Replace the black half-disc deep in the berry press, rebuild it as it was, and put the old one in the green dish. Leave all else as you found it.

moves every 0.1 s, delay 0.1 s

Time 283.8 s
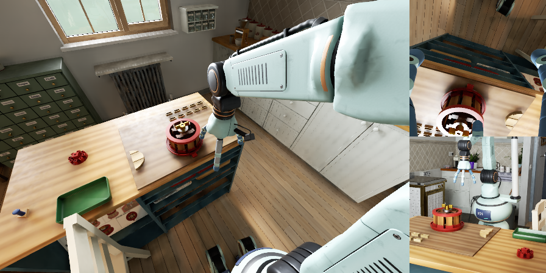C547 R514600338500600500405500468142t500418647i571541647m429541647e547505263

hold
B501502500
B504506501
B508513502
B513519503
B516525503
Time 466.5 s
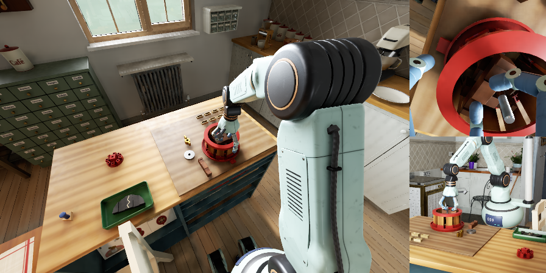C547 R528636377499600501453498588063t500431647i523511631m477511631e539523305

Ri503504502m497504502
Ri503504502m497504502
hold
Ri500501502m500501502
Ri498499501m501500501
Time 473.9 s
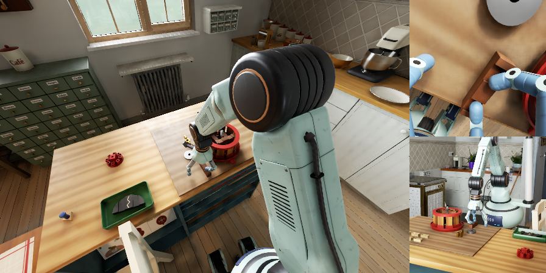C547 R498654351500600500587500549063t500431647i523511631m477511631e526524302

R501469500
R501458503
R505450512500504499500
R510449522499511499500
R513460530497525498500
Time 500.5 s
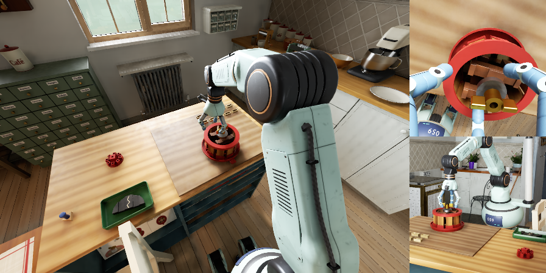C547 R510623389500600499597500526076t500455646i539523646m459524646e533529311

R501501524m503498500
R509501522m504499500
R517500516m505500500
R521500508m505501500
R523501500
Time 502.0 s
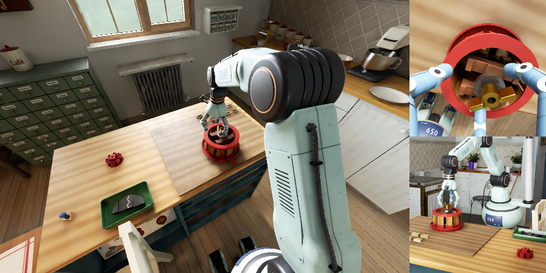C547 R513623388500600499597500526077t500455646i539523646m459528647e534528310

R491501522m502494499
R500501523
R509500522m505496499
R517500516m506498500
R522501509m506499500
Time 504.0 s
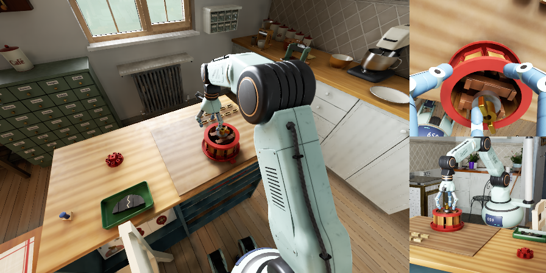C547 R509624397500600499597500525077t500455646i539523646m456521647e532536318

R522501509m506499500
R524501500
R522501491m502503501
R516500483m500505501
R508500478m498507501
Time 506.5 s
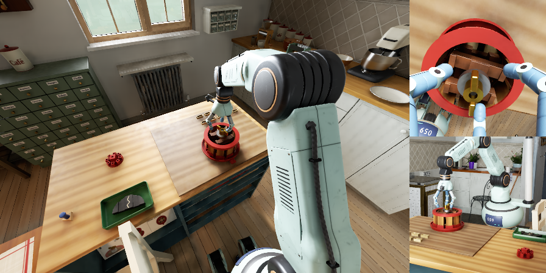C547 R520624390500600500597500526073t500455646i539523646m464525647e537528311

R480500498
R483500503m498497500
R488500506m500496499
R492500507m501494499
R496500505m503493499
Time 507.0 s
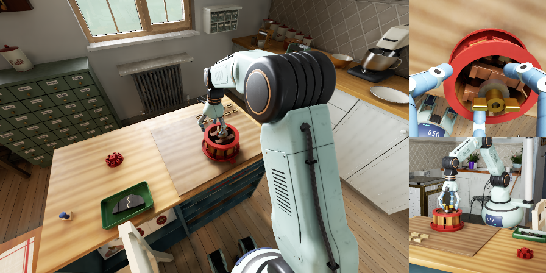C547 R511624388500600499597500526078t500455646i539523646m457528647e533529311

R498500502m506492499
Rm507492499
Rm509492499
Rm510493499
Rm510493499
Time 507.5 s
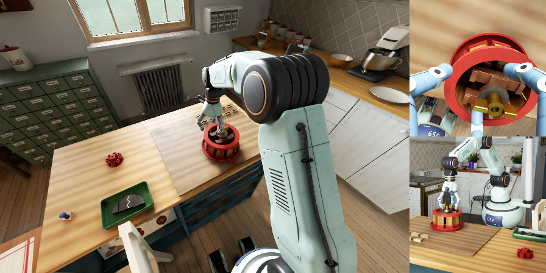C547 R509624390500600499597500526078t500455646i539523646m456524646e532530312

Rm510494499
Rm510494499
Rm510494499
Rm510495499
Rm510495499
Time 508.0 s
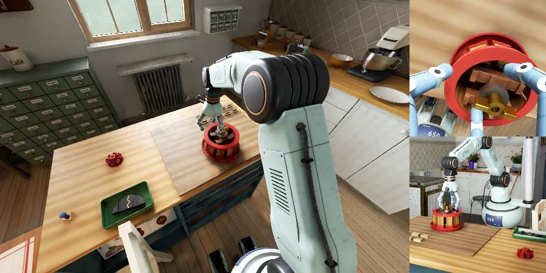C547 R509624389500600499597500526075t500455646i539523646m459522646e532530312

Rm510496499
hold
Rm510496499
R500499501t500492500i506503500m503500500
R502496499t500480500i516509500m490507501
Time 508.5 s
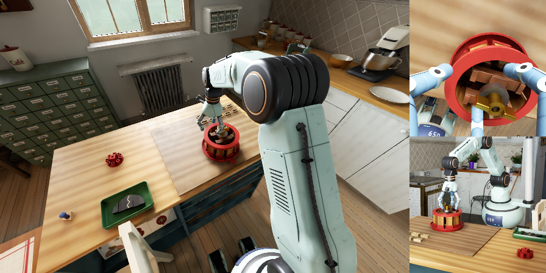C547 R509624389500600499597500526074t500455646i539523646m461522647e532530312

R504492497t500469500i526515500m475516501
R503482497t500472500i527515500m466521498
R504471498t500483500m475514498
R513460496t500491500m488506498
R526456491
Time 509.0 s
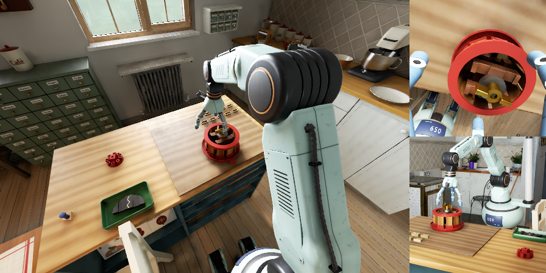C547 R511616388500600500597500526142t500421647i569540647m431540647e534527308

R542465485
R553478481
R555485480
R549488482
R538492486
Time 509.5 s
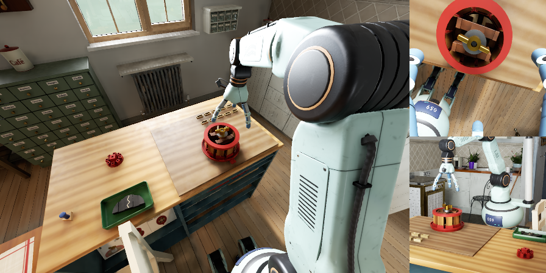C547 R534600380499600500597501526142t500418647i571541646m428541647e543517296

R524495491
R511498496
hold
hold
hold
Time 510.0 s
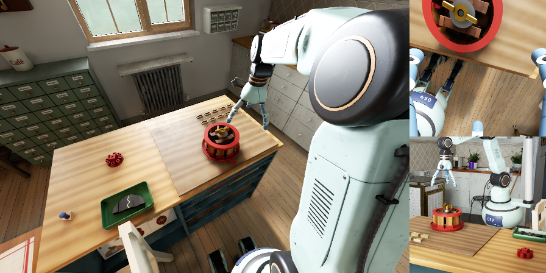C547 R546597376499600499597501526142t500418647i571541646m428541647e546514291

R500500500
hold
hold
hold
hold
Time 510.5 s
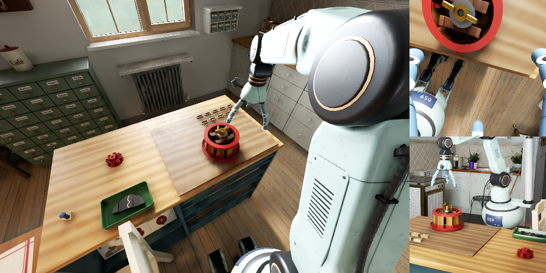C547 R546597376500600499597500526142t500418647i571541646m428541647e546514291

hold
hold
hold
hold
hold
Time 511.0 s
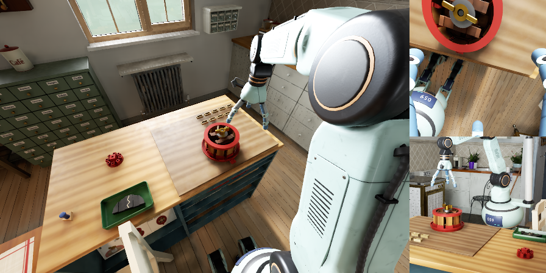C547 R546597376500600499597500526142t500418647i571541646m428541647e546514291

done
